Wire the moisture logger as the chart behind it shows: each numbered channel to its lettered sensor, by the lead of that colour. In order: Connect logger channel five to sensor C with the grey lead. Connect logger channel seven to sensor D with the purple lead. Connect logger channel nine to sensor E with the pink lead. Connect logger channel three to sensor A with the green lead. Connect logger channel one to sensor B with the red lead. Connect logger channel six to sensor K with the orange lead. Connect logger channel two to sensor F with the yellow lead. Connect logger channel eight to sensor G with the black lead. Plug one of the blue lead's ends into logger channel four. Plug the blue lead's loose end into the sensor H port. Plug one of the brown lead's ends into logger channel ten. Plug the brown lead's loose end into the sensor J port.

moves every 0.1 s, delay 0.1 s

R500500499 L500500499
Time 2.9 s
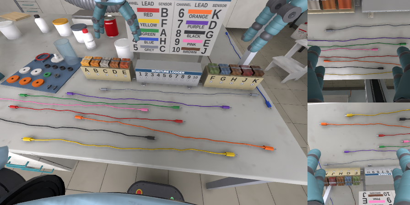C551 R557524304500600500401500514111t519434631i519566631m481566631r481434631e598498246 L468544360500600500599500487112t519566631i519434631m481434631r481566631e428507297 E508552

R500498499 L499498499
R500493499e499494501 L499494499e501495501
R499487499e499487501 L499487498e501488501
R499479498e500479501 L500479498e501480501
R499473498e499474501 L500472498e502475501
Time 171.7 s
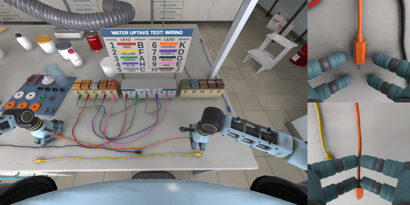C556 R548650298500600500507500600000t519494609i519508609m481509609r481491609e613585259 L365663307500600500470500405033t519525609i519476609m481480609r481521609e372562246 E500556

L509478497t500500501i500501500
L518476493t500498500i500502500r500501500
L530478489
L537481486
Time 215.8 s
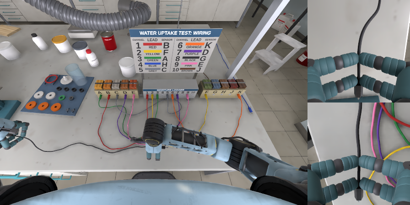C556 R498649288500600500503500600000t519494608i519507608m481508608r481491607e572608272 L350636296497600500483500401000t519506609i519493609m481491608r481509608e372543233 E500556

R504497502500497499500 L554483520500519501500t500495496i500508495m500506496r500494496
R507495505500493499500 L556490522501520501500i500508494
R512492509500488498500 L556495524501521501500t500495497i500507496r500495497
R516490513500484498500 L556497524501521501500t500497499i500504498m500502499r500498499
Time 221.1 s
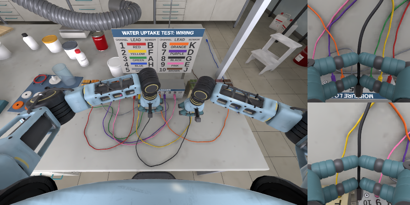C556 R543640329500600509400500500000t519494608i519507608m481508608r481491607e602577280 L494631329500600508400500498000t519506610i519493609m481491608r481509608e419578298 E500556

B500449501
B500455501
B500465500
B500476500
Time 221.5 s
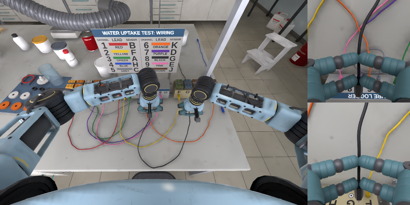C556 R542640329500600509400500500000t519494608i519507608m481508608r481491607e601577280 L493631329500600508400500498000t519506610i519493609m481491608r481509608e418578298 E500556

hold
hold
hold
hold
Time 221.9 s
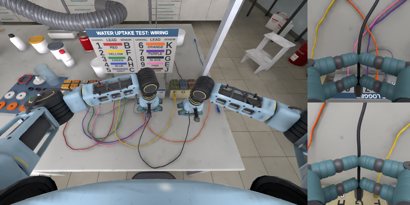C556 R542640329500600509400500500000t519494608i519507608m481508608r481491607e604577280 L493631329500600508400500498000t519506610i519493609m481491608r481509608e420578298 E500556

hold
hold
hold
R499499499
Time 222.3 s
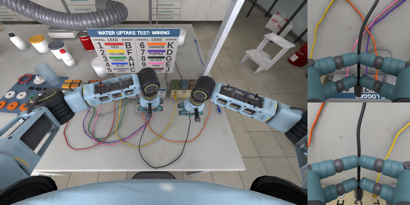C556 R542640329500600509400500500000t519494608i519507608m481508608r481491607e604577280 L493631329500600508400500498000t519506610i519493609m481491608r481509608e421578298 E500556

hold
hold
hold
hold
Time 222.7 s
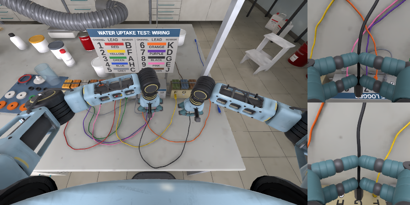C556 R543640329500600509400500500000t519494608i519507608m481508608r481491607e605577280 L494631329500600508400500498000t519506610i519493609m481491608r481509608e422578298 E500556

R501503505 L500507503
R501507511 L500516509
R501513519 L501526515500501500500
R502517524 L502533520
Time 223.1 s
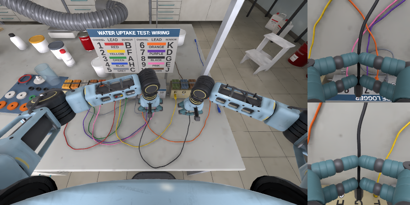C556 R543642332500600509400500500000t519494608i519507608m481508608r481491607e603578281 L494635332500600508400500499000t519506610i519493609m481491608r481509608e423580298 E500556

R502520527 L502536523
R502522527 L501537524501501500500
R501523525 L500535524
R500522522 L500532524
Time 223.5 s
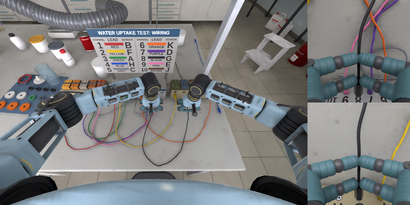C556 R543648340500600508400500500000t519494608i519507608m481508608r481491607e600580283 L495645338500600508400500500000t519506610i519493609m481491608r481509608e427582298 E500556

R500519518 L499527522
R500515514 L499521518
R500510508 L499513511
hold
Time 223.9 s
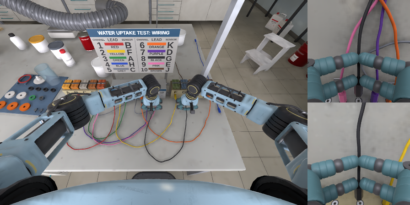C556 R544654346500600508400500500000t519494608i519507608m481508608r481491607e594582286 L495654346500600508400500500000t519506610i519493609m481491608r481509608e433584297 E500556

hold
hold
hold
hold
hold
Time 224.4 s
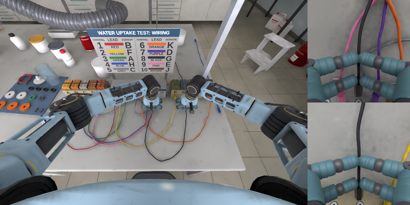C556 R544655346500600509400500500000t519494608i519507608m481508608r481491607e594582286 L495655346500600509400500500000t519506610i519493609m481491608r481509608e434584297 E500556

L499500499
L498500499
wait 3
R499499500
R499499502500499500500 L499499501
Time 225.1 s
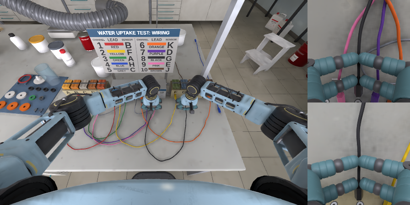C556 R544655346500600509400500500000t519494608i519507608m481508608r481491607e594582286 L494655346500600509400500500000t519506610i519493609m481491608r481509608e433584297 E500556

R499500504 L499499503
R498500505 L499500506
R498501506 L500500507
R498501506500499500500 L500500507
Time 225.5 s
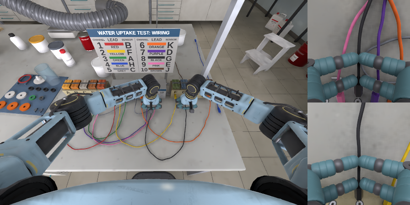C556 R544655348500600509400500499000t519494608i519507608m481508608r481491607e593583287 L494655348500600508400500500000t519506610i519493609m481491608r481509608e434584298 E500556

R499501507 L500499506
R499500507 L499499506
R499499506 L499499506
R499499506 L499499506
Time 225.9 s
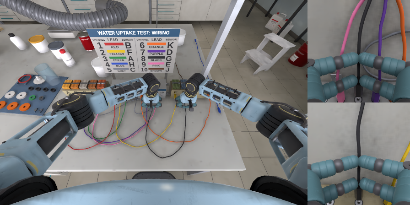C556 R543656350500600508400500498000t519494608i519507608m481508608r481491607e591583288 L494655350500600508400500500000t519506610i519493609m481491608r481509608e436583298 E500556

R499498506 L499499506
R499498506 L499499506
R499498506 L499498507
R499498507 L499499508500499500500
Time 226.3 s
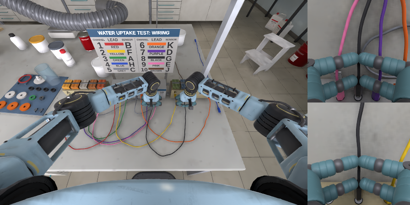C556 R543655353500600508400500498000t519494608i519507608m481508608r481491607e590583290 L494655353500600509400500500000t519506610i519493609m481491608r481509608e437583299 E500556

R499499509 L499500509
R499499510 L499500509
R499499509 L499499509
R500500511 L498500511
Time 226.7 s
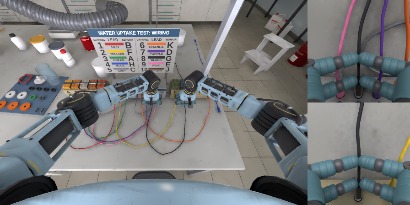C555 R543655355500600509400500498000t519494608i519507608m481508608r481491607e588583292 L494655355500600509400500499000t519506610i519493609m481491608r481509608e440583300 E500556

R499500511 L498500512
R499501511 Li500505497
R499501508 L499501508
Lt500496497
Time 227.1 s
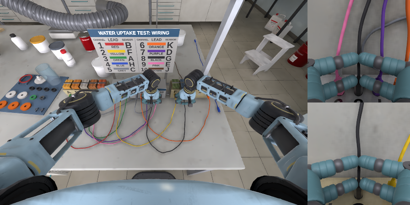C555 R543655357500600509400500498000t519494608i519507608m481508607r481491607e587583293 L494655357500600509400500499000t519506610i519493609m481491608r481509608e441582301 E500556

hold
hold
R499500503 L498500503
R499499500498500500500 L499499499498500500500
R499499499t500501498i500497497m500497498r500504498 Lt500499498i500502498m500501499r500499499
